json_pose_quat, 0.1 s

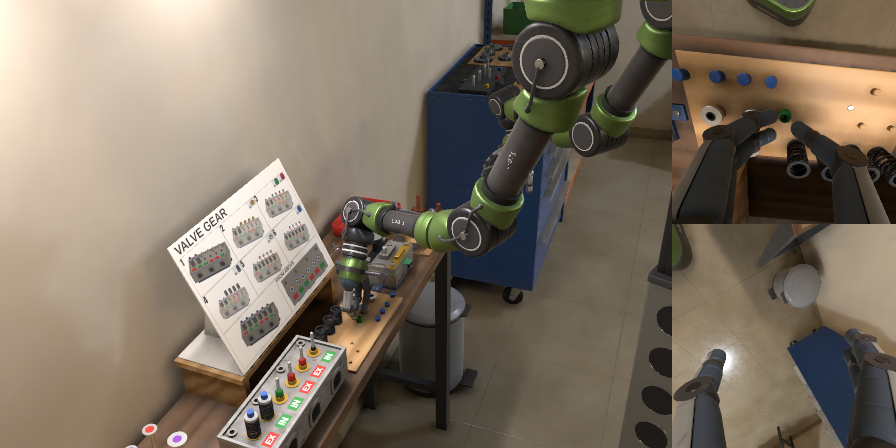R 559 -414 959, 27 -10 -96, 96 -1 27, 126, tips 0 -75 146, 12 74 147, -12 74 147. L 530 267 883, 0 -2 -100, -34 94 -2, 14, tips 0 16 145, 12 -15 147, -12 -15 147. Base. Camera -413 1164 1867, 64 -58 -50, -70 -71 -8
{"right": {"position": [0.559, -0.414, 0.959], "rotation": [0.129, 0.707, 0.692, 0.063], "gripper": 0.126, "thumb": [0.000, -0.075, 0.146], "index": [0.012, 0.074, 0.147], "middle": [-0.012, 0.074, 0.147]}, "left": {"position": [0.530, 0.267, 0.883], "rotation": [0.000, -0.172, 0.985, -0.012], "gripper": 0.014, "thumb": [0.000, 0.016, 0.145], "index": [0.012, -0.015, 0.147], "middle": [-0.012, -0.015, 0.147]}, "base": [0.000, 0.000, 0.000]}

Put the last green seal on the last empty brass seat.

{"left": {"position": [0.530, 0.267, 0.868], "gripper": 0.015, "index": [0.012, -0.016, 0.147], "middle": [-0.012, -0.016, 0.147]}}
